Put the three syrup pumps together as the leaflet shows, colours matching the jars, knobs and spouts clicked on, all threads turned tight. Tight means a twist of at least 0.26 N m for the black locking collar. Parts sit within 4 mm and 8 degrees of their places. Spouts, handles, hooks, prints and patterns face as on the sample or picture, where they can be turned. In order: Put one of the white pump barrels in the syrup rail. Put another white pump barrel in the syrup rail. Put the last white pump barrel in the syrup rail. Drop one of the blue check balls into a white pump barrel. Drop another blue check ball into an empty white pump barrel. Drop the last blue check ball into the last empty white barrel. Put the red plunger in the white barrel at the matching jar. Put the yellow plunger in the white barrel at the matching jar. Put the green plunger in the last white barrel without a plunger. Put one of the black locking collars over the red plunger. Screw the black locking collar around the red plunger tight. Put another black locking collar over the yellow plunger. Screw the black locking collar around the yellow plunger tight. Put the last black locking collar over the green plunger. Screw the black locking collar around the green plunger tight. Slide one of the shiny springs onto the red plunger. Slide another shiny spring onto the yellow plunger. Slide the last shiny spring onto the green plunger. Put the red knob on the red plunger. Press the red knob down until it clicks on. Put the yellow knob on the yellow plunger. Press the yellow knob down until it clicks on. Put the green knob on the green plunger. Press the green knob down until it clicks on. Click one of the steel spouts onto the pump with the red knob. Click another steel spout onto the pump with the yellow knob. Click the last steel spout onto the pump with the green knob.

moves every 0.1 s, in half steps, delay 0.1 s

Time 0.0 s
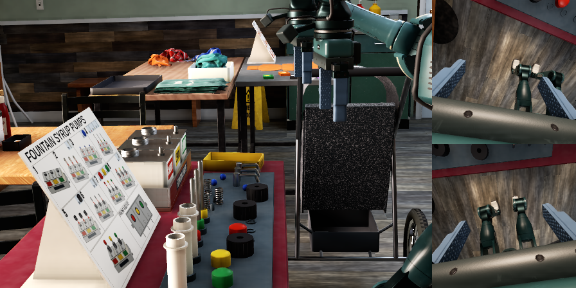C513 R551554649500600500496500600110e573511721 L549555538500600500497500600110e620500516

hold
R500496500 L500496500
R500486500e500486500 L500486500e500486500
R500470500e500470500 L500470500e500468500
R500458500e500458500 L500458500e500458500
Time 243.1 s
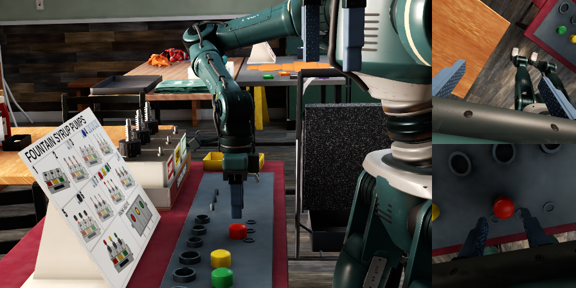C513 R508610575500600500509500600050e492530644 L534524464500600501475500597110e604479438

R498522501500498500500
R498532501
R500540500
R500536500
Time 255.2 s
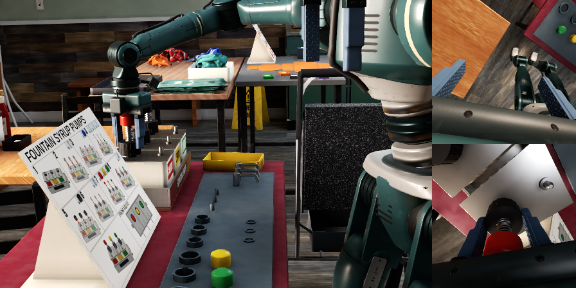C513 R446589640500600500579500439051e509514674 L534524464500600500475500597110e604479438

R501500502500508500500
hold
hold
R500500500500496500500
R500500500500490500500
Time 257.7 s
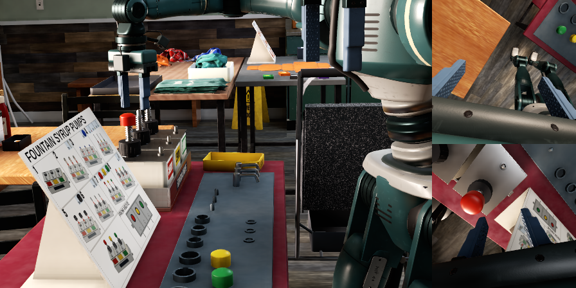C513 R455565623500600500584500445051e510505674 L534524464500600501475500597110e604479438

R543530411500464500500
R544534413499464498500
R544538413498464501500e467506463
R542542414498462501500e465504458
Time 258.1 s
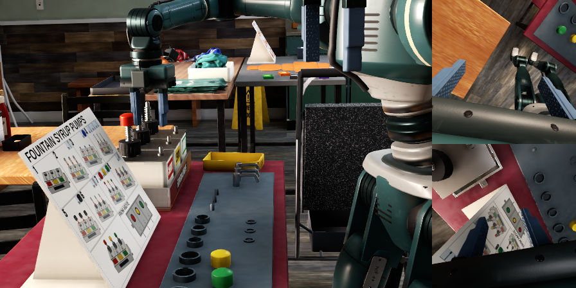C513 R465572604500600500595500470051e503507668 L534524464500600500475500597110e604479438

R541542416500462500500
R541544416499464498500
R541546416499464498500
R542548418500464500500
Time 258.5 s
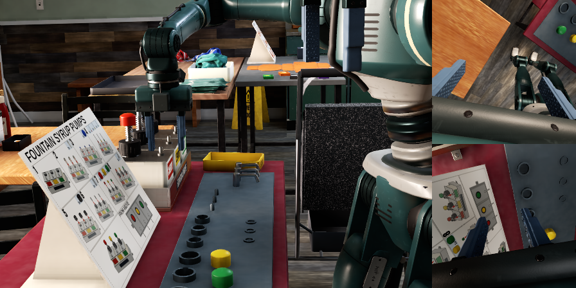C513 R474582585501600501600499499051e495510656 L534524464500600500475500597110e604479438

R542548418498464501500
R542548418498464501500e470520426
R540548419500464500500
R539548417500464500500
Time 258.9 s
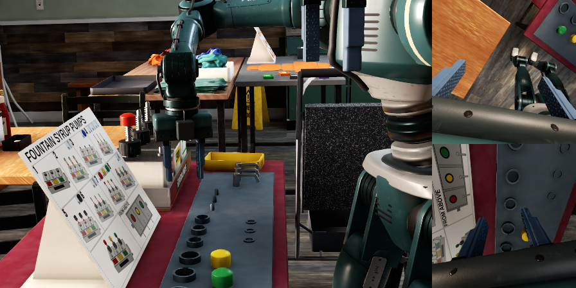C513 R484593567500600501596500526051e488516639 L534524464500600500475500597110e604479438

R540548419498464501500
R540548419498462501500
R540548419500464500500e497532412
R538546424500466500500e502526414
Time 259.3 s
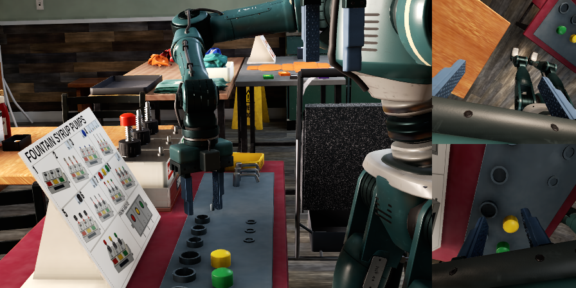C513 R493604549500600501585500552051e487524620 L534524464500600500475500597110e604479438

R528536443498474501500
R518524463498484501500
R509512484500492500500
hold
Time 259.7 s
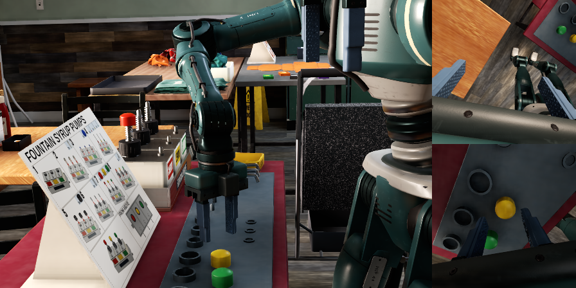C513 R498610540500600500577500564051e488527610 L534524464500600500475500597110e604479438

hold
hold
R500510500
R501522502
R503534501
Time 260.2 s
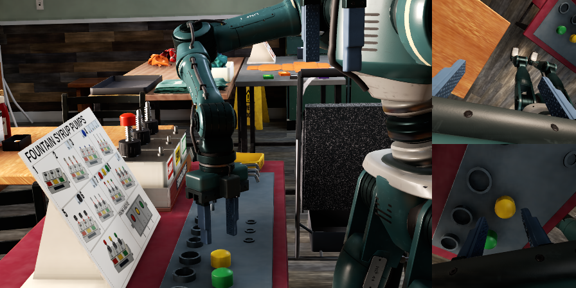C513 R498611540500600500577500564051e488529609 L534524464500600501475499597110e604479438

R503542501
R501538502498498501500
R500526500498498501460
R500514500500500500460
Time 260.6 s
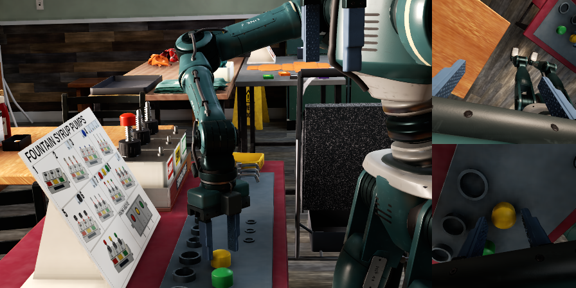C513 R498619541500600500577500564051e489534609 L534524464500600501475499597110e604479438

R500504500500500500460
R500500500500500500460
hold
hold
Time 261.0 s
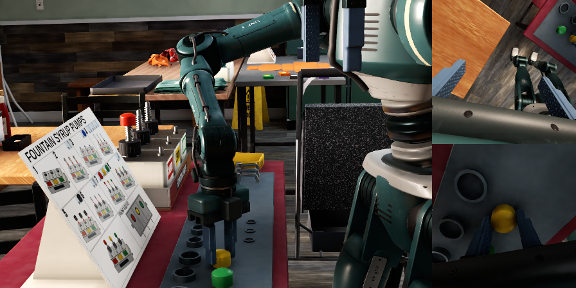C513 R498620541500600500577500564035e490534609 L534524464500600501475499597110e604479438

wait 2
R500482504
R499464513500496500500e490470512
R495446538500490500500
R490436566500486500500
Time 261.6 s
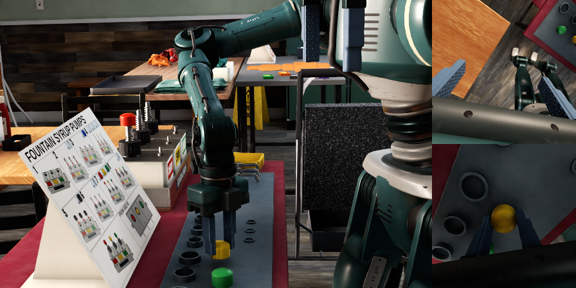C513 R498613545500600500574500567035e488528613 L534524464500600501475499597110e604479438

R484436583500486500500
R480442589502484499500
R479448591501484497500e509452593
R477452592501484497500
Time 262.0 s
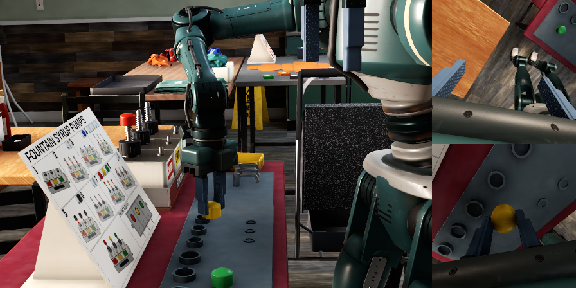C513 R493600564500600500566500575035e487518634 L534524464500600501475499597110e604479438

R473456593502484499500
R469458595500484500500
R469458595500484500500
R469460593502486499500e548470582 Le500500500
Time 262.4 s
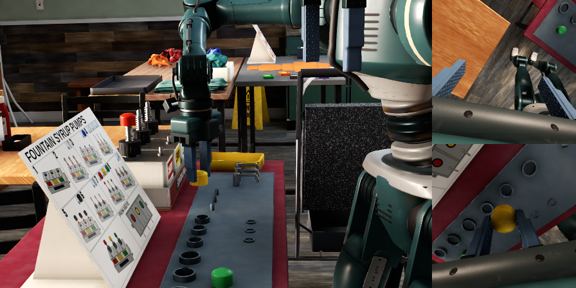C513 R487590584500600499556501583035e495511656 L534524464500600501475499597110e604479438

R467462594502486499500e552476576
R465462594502484499500e558484574
R466464596502484499500e559488565 Le501492502
R463464595500484500500
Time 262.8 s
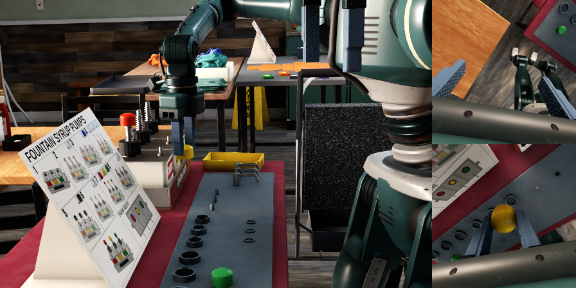C513 R479582605501600500546500589035e507507672 L534524464500600501475499597110e604479438

R461466594501484502500
R461468596503484501500
R461468596502484499500
R459470595500484500500
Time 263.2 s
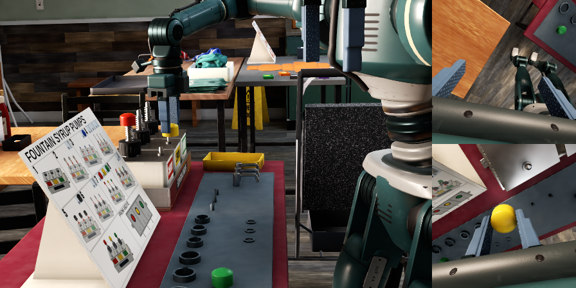C513 R470574626501600500535500594035e519507682 L534524464500600501475499597110e604478438

R459472595500482500500
R459474596502482499500
R457474595503484501500
R457476595501484502500e510494505
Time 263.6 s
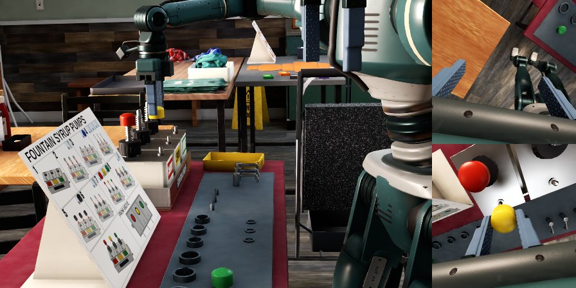C513 R460568647501600500523500597035e525508686 L534524464500600501475499597110e604478438

R457478595500484500500e502488499
R456484593502484499500e492494495
R463494578503486501500e489500493
R473506559501490502500e487502494
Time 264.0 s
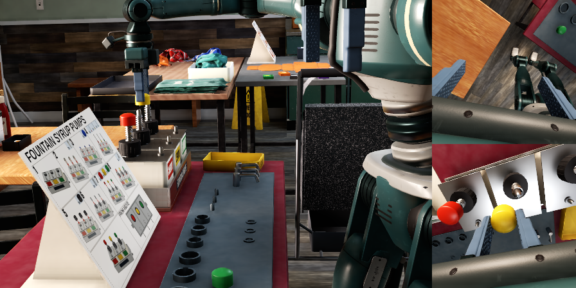C513 R451565667501600499511501599035e524506685 L534524464500600501475499597110e604479438

R484514532e490502495
R495518510502498499500e497500497
R500512500
hold
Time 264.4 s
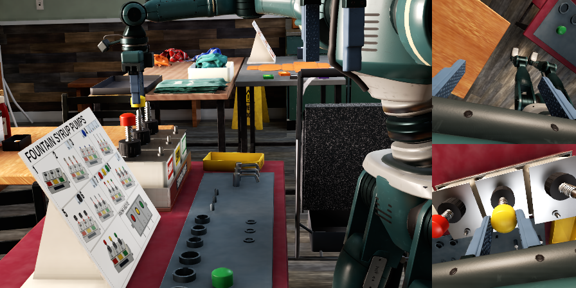C513 R449568671501600500509500600035e522507684 L534524464500600501475499597110e604478438

hold
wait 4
R502500499
hold
hold
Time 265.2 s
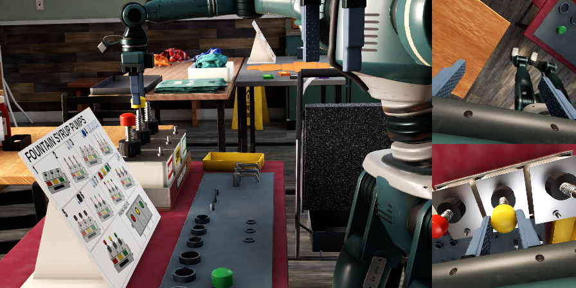C513 R449568671501600500509500600035e522507684 L534524464500600501475499597110e604478438

hold
R497510499
R497518497
R499520498
R500520500499500503500
